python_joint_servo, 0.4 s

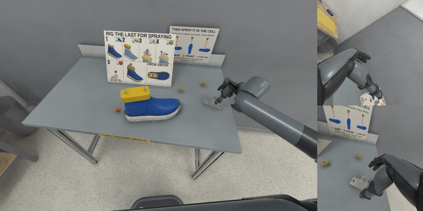R joints 5 68 -21 115 33 -55 83, 579 -357 86, 19 31 -93, 84 -54 -1, 80, tips 17 -2 124, 28 95 125, 6 95 125, -13 40 67. L joints -24 26 86 119 -77 67 -116, 268 538 469, 86 -50 13, -52 -85 13, 96, tips 17 13 122, 29 -106 123, 6 -107 125, -18 -107 121. Torso joints 724. Base. Head -4 51. Camera 126 -6 593, 63 -4 -78, -7 -100 0
right.servo_j([0.079, 1.185, -0.365, 1.999, 0.575, -0.952, 1.443])
right.gripper.move(0.080)
right.move_thumb(0.017, -0.002, 0.124)
right.move_index(0.028, 0.095, 0.125)
right.move_middle(0.006, 0.095, 0.125)
right.move_ring(-0.013, 0.040, 0.067)
left.servo_j([-0.423, 0.457, 1.500, 2.084, -1.338, 1.171, -2.030])
left.gripper.move(0.096)
left.move_thumb(0.017, 0.013, 0.122)
left.move_index(0.029, -0.106, 0.123)
left.move_middle(0.006, -0.107, 0.125)
left.move_ring(-0.018, -0.107, 0.121)
torso.move(0.724)
base.move(0.000, 0.000, 0.000)
head.move(-0.071, 0.891)

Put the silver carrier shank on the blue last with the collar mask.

right.servo_j([0.076, 1.171, -0.376, 1.984, 0.552, -0.942, 1.444])
right.move_thumb(0.017, -0.001, 0.124)
right.move_ring(-0.013, 0.041, 0.066)
left.servo_j([-0.423, 0.458, 1.499, 2.085, -1.339, 1.170, -2.029])
head.move(-0.069, 0.890)
